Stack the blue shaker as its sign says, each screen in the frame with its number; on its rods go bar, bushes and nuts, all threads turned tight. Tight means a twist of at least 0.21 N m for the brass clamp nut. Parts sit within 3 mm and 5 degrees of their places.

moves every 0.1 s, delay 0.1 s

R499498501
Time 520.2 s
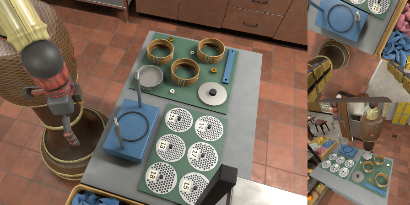C557 R438665342500600500515500401132e395520400

R498498501
R496498500 B502500500
R494499500 B504500500
R494499500 B506501500
R493499500 B507501500
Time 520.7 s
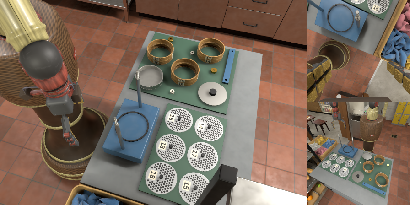C557 R437665342500600500515500401132e396520400

R490498499 B509501500
R487498498 B511501500
R486498497 B513502500
R486498497 B514502500
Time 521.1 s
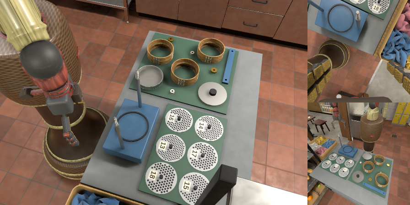C557 R437665342500600501515501401132e398519401

R485498497 B514502500
R484498497 B515502500
R482499497 B516502499
R483499497 B517502499
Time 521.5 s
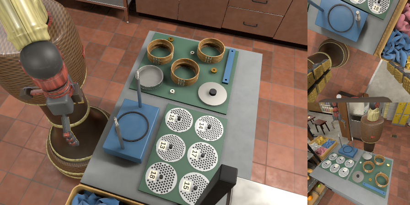C557 R437665342500600501515501401132e401519402

R483499496 B517502500
R483498496 B517502500
R482498496 B517502500
R483498497 B516502500
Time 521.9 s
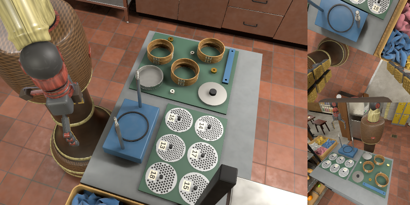C557 R437665342500600501515501401132e404518403

R484498497 B515502500
R485498497 B515502500
R485498497 B514502500
R487499498 B512501500
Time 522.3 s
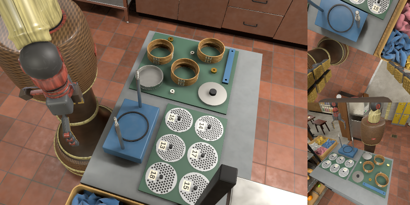C557 R437665342500600501515501401132e408518404

R489499499 B511501500
R490498498 B509501500
R491498499 B508501499
R493498500 B506501499
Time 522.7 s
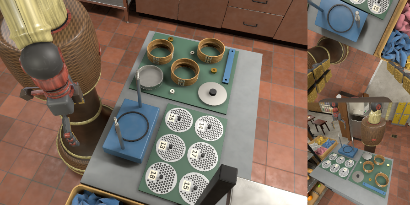C557 R438665342500600501515501401132e410518405

R495498500
B501500500
hold
R498499501
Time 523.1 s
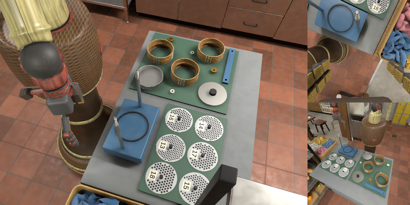C557 R437665342500600500514500401132e411518406

hold
hold
hold
hold
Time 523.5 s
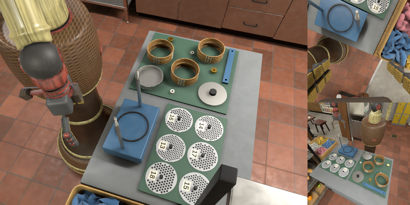C557 R437665342500600500514500401132e411518406

hold
R501502507500499500460
R505506516499498499460
R511512531499496499460
R516518544500494500500
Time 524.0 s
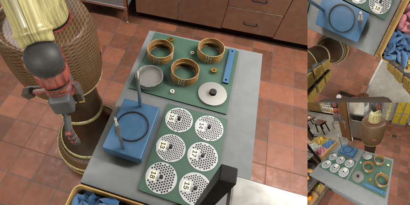C557 R438667344500600500516500401132e412517407

R519523553500492500500
R521525556500492499460
R521526558501492499460
R521526558501492499460
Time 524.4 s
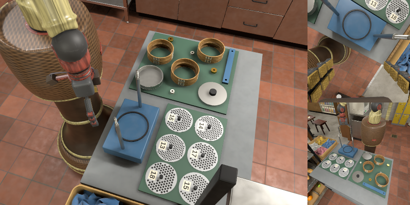C557 R446676364500600499525499403117e417518412

R522526558501492499460
R522526558501492499460
R522526559501492499460
R522526559501491499460
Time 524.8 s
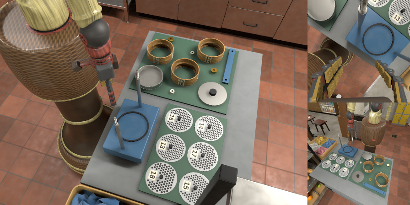C557 R457689391499600499537499407076e431523419

R522526559501491499460
R521526559501492499463
R521526559501492499500
R522525559501492499500
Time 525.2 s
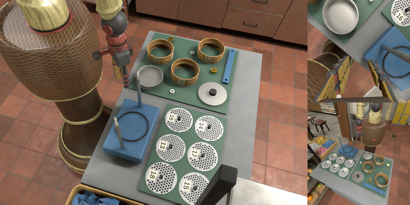C557 R466700415499600499548499412040e446531428

R522525559501492499500
R522526558501492499500
R521525555501492499500
R519522550501493499500
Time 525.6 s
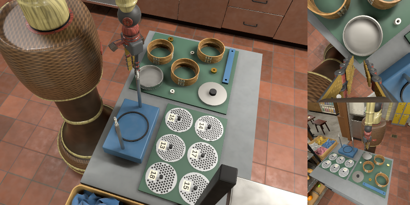C557 R474710436500600499557499418025e456538440

R513516537501494499500
R508510523
R503504510
R501500503
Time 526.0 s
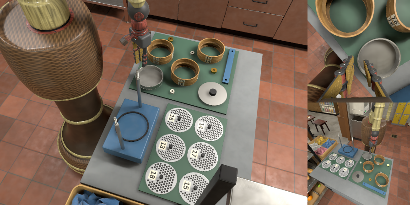C557 R481718452500600499563500423025e464545452

hold
hold
R499499499500499500500
hold
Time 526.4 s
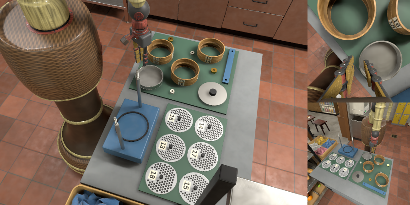C557 R481718453500600500563500423025e464545452

R498501498
R495505495
R494511494
R496518495
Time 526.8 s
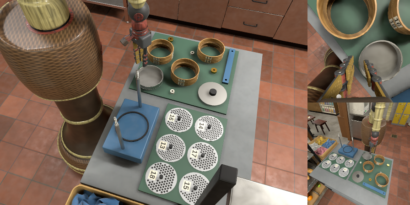C557 R480719452500600500564500423025e465546452

R498520497500500500474
R498518499
R499510500
R498504500
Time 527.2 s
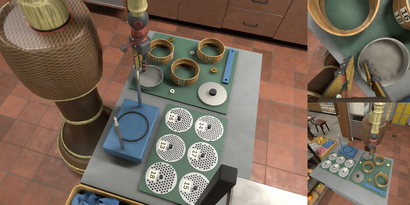C557 R479728451500600500564500423025e468555451

R499499499
hold
hold
hold
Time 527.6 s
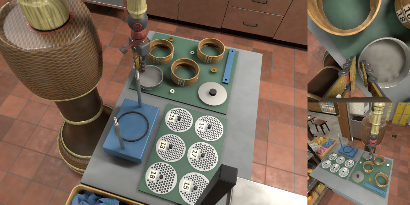C557 R479728450500600500564500423010e467555451

hold
hold
hold
hold
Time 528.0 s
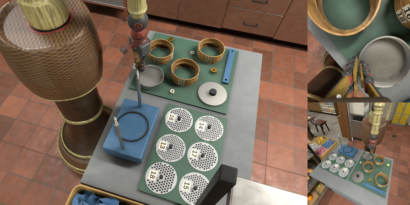C557 R479728450500600500564500423003e467555451

R499498500
hold
R499497499
hold
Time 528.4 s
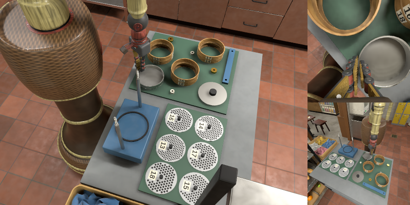C557 R479728450500600500564500423003e467555451

hold
R499498500
R499494500
R499487500
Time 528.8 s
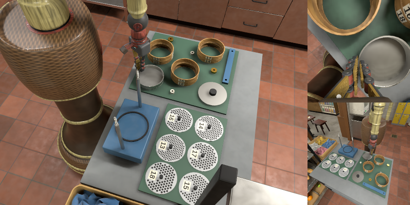C557 R479728450500600500564500423003e467555451

R496479496
R492471489
R483467478
R474465467
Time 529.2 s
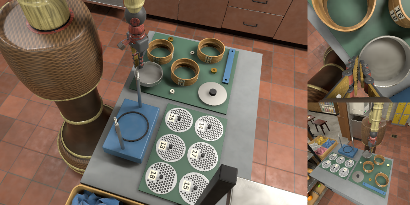C557 R477719448501600500564499423003e462548449

R468465460
R467464457
R467464456
R466464456
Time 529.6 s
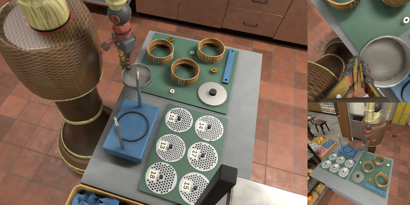C557 R464705431501600500564499423003e451534437

R465464457
R465463457
R468464454
R474465451
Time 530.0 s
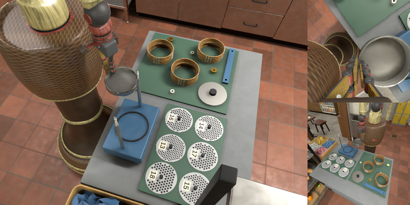C557 R450690414501600501564500423003e430522428

R488469449
R507476450
R525489454
R536503460
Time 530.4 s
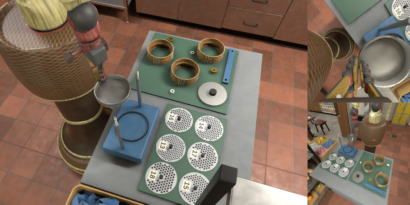C557 R450679391500600501564501423003e420516423

R537522469
R530540478
R518551487
R508552494
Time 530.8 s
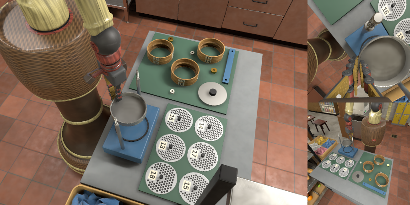C557 R463692381499600501564502423003e431525413

R502542498
R500527501
R499513501
R499505501
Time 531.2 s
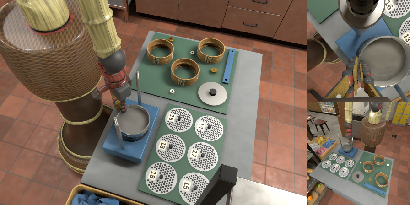C557 R464708380500600501564501423003e441538403

R499501501
hold
hold
hold
hold
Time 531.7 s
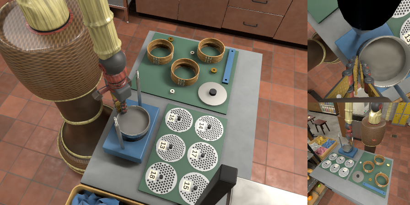C557 R464709380500600500564500423003e442540402

hold
R498498502
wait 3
R495502500
R492506500
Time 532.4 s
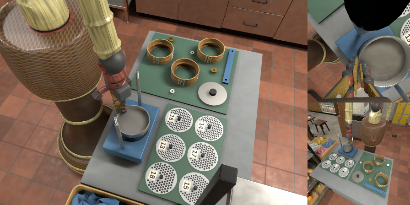C557 R464709380500600500564500423003e442540401

R493510500
R497511500
R499509501
R500506501499500500520
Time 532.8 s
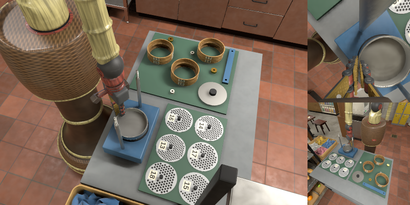C557 R462714380500600501564500423003e443543399

hold
hold
hold
hold
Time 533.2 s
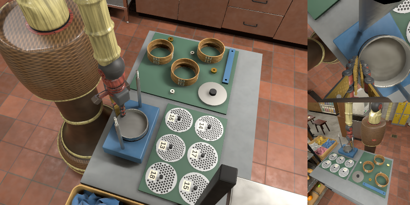C557 R462715380500600500564500423003e444545399

hold
hold
hold
hold
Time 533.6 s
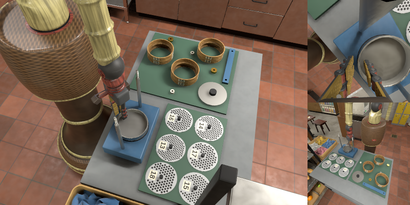C557 R462715380500600500564500423026e444545399

hold
R499492501
R498483502
R496472505
R492466511
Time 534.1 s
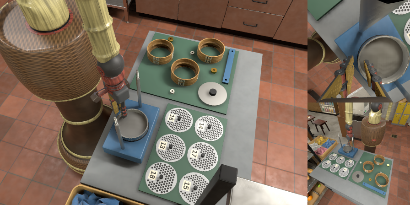C557 R462711381500600500564500423026e443542400

R487473522
R483485534
R489496548501500500500
R502500556
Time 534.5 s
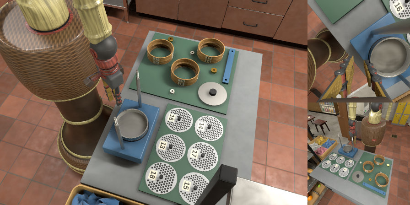C557 R457702391500600499564499423026e437533409

R512504561
R518504562
R521504561
R522504560
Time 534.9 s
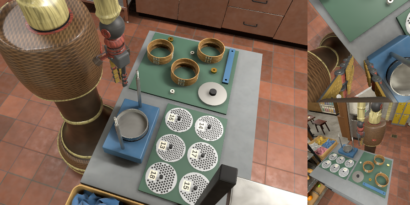C557 R464704419500600499564499423026e447532426

R522504560
R523503560
R523503560
R524504560
